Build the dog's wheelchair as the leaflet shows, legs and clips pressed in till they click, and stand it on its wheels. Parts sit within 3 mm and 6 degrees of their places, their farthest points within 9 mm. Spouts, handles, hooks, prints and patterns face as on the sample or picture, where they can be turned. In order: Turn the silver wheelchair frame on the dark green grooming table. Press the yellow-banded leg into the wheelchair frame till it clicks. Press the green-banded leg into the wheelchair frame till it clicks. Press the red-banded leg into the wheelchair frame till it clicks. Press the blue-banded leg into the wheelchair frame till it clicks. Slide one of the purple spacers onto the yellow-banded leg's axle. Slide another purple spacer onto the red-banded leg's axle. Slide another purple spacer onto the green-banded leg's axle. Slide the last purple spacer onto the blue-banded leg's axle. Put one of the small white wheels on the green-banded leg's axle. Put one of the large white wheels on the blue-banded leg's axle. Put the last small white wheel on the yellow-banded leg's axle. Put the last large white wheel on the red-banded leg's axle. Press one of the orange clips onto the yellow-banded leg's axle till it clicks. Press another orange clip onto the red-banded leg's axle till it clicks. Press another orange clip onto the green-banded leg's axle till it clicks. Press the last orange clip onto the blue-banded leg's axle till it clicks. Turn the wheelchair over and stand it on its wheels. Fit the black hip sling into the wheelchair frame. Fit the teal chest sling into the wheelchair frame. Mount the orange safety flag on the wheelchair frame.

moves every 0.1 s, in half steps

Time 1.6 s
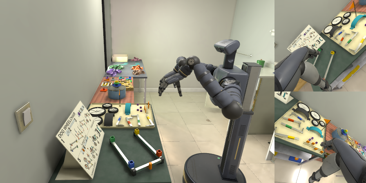C520 R564620605500600500402500519096t515488623i521606624m504606625r487607622l472604602e605580679 L549596498500600500598500481096t515512623i521394624m504394625r487393622l472396602e617598450

hold
hold
R503502499498500499500
R506504499496500495500
R509506497493500493500e504500505
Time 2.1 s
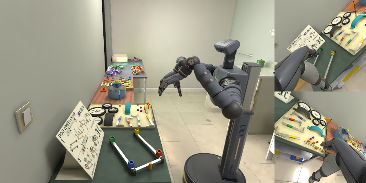C520 R564620604502600498402503519096t515488623i521606624m504606625r487607622l472604602e605581679 L549596498500600500598500481096t515512623i521394624m504394625r487393622l472396602e617598450

R513510495488500489500e509494511
R517510492485500487500e510498514
R520510492482502483500e510500514
R524512490479502481500e513496516
